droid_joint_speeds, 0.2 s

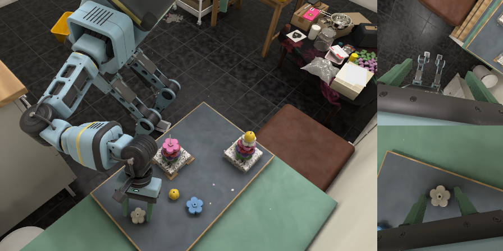R joints 30 82 14 101 57 -98 -99, 434 -658 41, 11 -44 -89, -97 -23 0, 56. L joints 160 0 -75 67 120 -115 78, 431 -35 345, 0 0 -100, 0 -100 0, 110. Torso joints 295. Base. Camera 648 -824 835, -22 52 -83, 90 42 2

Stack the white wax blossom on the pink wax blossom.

[-0.02, -0.03, 0.00, -0.01, -0.03, 0.02, 0.00, 0.70, 0.00, 0.00, 0.00, 0.00, 0.00, 0.00, 0.00, 0.00, 0.000, 0.000, 0.000, 0.00]
